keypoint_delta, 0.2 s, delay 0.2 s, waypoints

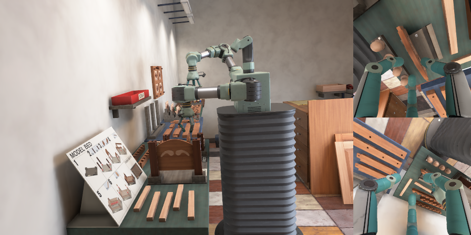R 111 166 1922, 0 100 0, -12 0 -99, 52, tips 0 -34 147, 29 17 147, -29 17 147. L 47 391 1731, 1 100 -1, -100 1 8, 40, tips 0 28 146, 24 -14 147, -24 -14 146. Base. Camera 506, -1 17 98, 100 8 0

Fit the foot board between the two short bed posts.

R500500499500499504498500495t500500500i500500500m500500500 L502508509494500505503501498t500500500i500500500m500500500 B500500500
